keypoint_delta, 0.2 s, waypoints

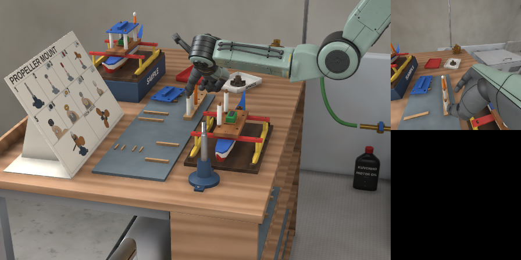R -1 688 1763, -41 82 40, 70 0 72, 20, tips 19 29 149, 20 84 150, 8 52 89, -13 48 79. Base. Camera 804, 0 42 91, 100 1 0

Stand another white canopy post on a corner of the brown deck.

R497531504500499499500499499t500500500i500499500m500500500r500500499 B500500500
